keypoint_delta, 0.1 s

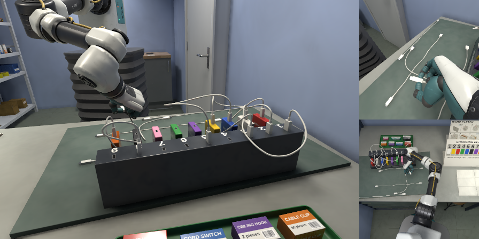R -178 232 613, -41 80 44, 84 14 52, 0, tips 16 35 106, 19 55 106, 7 45 63, -11 43 56, -22 42 51. Base. Camera 347, -1 39 92, 100 2 0

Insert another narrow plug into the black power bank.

R501501475489480518482484508t505524486i505480485m500500500r500500500l500500500 B500500500
